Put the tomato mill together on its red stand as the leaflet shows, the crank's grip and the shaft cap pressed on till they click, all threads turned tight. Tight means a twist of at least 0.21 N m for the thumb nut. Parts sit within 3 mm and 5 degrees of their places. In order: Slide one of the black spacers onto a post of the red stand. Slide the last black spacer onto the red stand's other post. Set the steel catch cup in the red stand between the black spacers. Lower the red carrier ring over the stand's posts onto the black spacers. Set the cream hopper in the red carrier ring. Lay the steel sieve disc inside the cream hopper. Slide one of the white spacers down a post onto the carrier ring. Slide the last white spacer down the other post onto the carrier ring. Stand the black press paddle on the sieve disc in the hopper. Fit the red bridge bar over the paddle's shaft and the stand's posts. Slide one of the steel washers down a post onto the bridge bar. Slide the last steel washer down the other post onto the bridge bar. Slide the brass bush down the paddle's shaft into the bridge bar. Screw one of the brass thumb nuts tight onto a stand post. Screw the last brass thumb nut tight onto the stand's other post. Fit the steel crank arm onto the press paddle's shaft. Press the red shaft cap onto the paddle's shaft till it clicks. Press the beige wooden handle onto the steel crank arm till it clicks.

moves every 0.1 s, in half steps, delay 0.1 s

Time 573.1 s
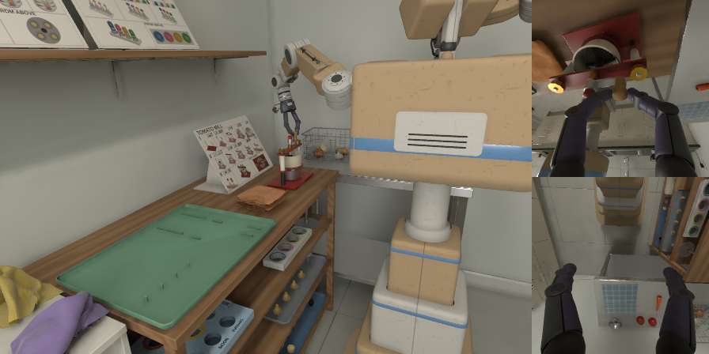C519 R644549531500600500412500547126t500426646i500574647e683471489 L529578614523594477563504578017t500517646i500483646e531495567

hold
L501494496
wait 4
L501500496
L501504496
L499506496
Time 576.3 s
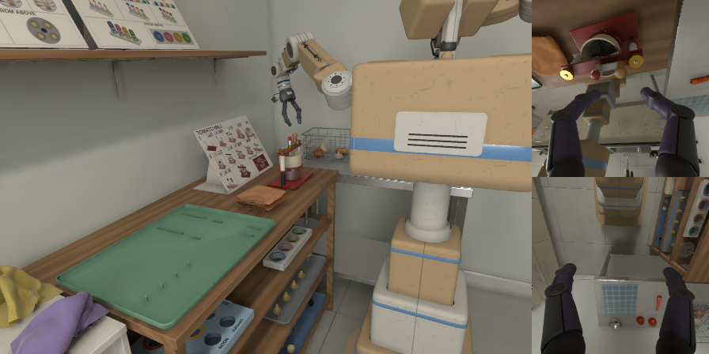C519 R644549531500600500412500547126t500426646i500574647e683471489 L528564614523595477563504578059t500538646i500463646e533489564

L501458496
L501476494
L501490494
hold
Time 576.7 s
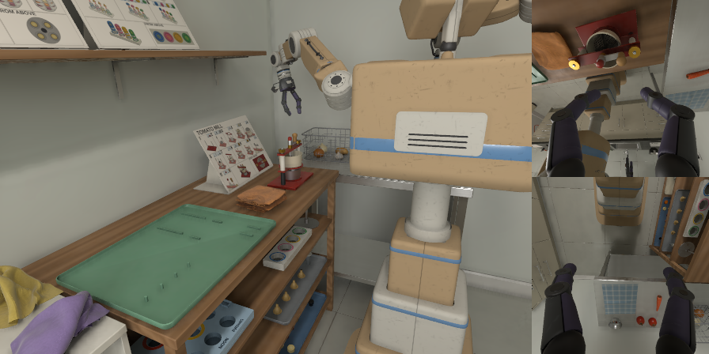C519 R644549531500600500412500547126t500426646i500574647e683471489 L528554614523594476563505578059t500538646i500463646e534486563

hold
hold
hold
L501498496
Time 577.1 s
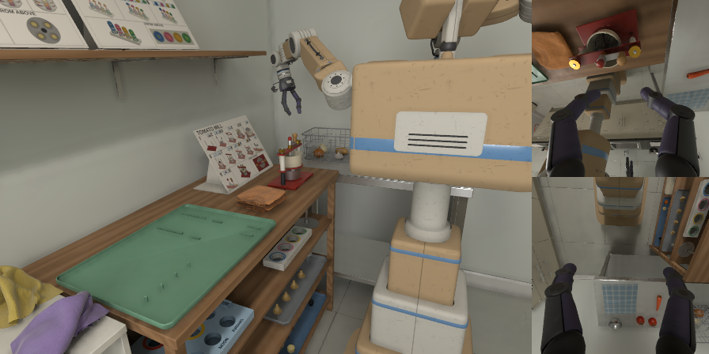C519 R644549531500600500412500547126t500426646i500574647e683471489 L528554614523594476563505578059t500538646i500463646e535486563

hold
hold
hold
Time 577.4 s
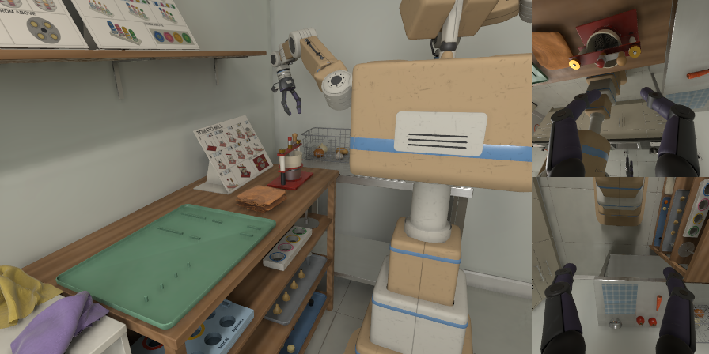C519 R644549531500600500412500547126t500426646i500574647e683471489 L528554614523594476563505578059t500538646i500463646e535487563

hold
hold
hold
hold
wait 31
done
